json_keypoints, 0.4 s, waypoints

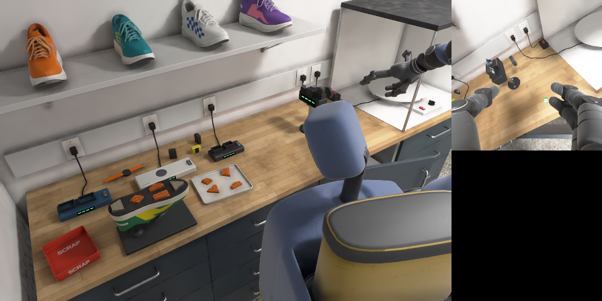R 652 -422 1074, 67 25 -70, -7 -92 -39, 100, tips 0 -66 177, 15 56 178, -15 56 178. Base. Camera -462 346 1680, 80 -10 -59, -15 -99 -4
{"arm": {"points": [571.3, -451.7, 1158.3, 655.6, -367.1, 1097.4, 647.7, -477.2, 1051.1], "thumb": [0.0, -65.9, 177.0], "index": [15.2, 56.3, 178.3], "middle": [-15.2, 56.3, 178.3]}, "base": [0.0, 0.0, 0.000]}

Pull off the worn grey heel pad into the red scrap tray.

{"arm": {"points": [540.0, -425.1, 1157.1, 641.3, -380.2, 1093.0, 600.3, -443.7, 1045.7], "thumb": [0.0, -51.8, 176.9], "index": [15.2, 37.0, 163.8], "middle": [-15.2, 37.0, 163.8]}, "base": [0.0, 0.1, 0.000]}
